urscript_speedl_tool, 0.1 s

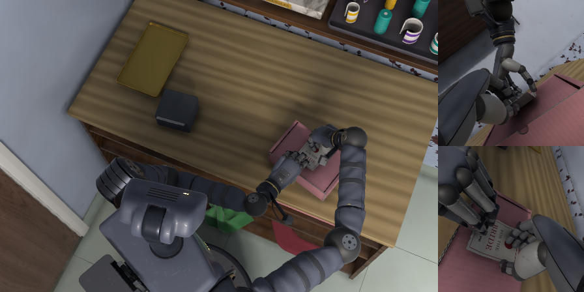R 254 1658 666, 6 99 -12, -64 13 76, 30, tips 15 23 124, 21 68 125, 4 68 124, -12 71 122, -27 72 109. L 196 1644 622, 48 67 57, -49 74 -46, 0, tips 16 -42 124, 21 -55 125, 4 -53 124, -12 -48 121, -28 -52 109. Base. Camera 1749, -4 92 38, 100 4 0

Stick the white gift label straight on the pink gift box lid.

speedl(in_tool([0.000, 0.000, 0.000, 0.00, 0.00, 0.00]), a=5) # right
rq_move(170) # right
set_thumb([0.000, 0.000, 0.000]) # right
set_index([0.000, 0.000, 0.000]) # right
set_middle([0.000, 0.000, 0.000]) # right
set_ring([0.000, 0.000, 0.000]) # right
set_little([0.000, 0.000, 0.000]) # right
speedl(in_tool([0.000, 0.000, 0.000, 0.00, 0.00, 0.00]), a=5) # left
rq_move(248) # left
set_thumb([0.001, 0.022, 0.000]) # left
set_index([-0.001, -0.017, -0.001]) # left
set_middle([0.000, -0.016, 0.000]) # left
set_ring([0.000, -0.011, 0.000]) # left
set_little([0.000, -0.011, 0.000]) # left
set_base([0.000, 0.000, 0.00])
